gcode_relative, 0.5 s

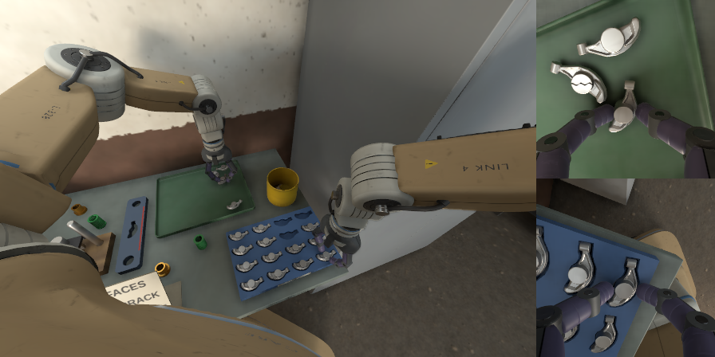R 337 -22 853, 0 0 -100, -48 -88 0, 20, tips 0 -19 146, 0 17 146. L 454 378 840, 0 0 -100, 46 -89 0, 18, tips 0 17 146, 0 -17 147. Base. Head 25 47. Camera 96 35 1347, 62 28 -73, 42 -91 0

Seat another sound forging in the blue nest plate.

T1 G91 G1 X-0.3 Y-0.7 Z11.5 A1.1 B-0.2 C-1.0 S26.4
T1 M100 (index) 0.0 1.2 0.0
T2 G91 G1 X-0.2 Y-0.1 Z13.5 A-0.3 B0.0 C0.0 S0.8
T2 M100 (thumb) 0.0 -8.3 -4.3
T2 M100 (index) 0.0 13.9 -6.1
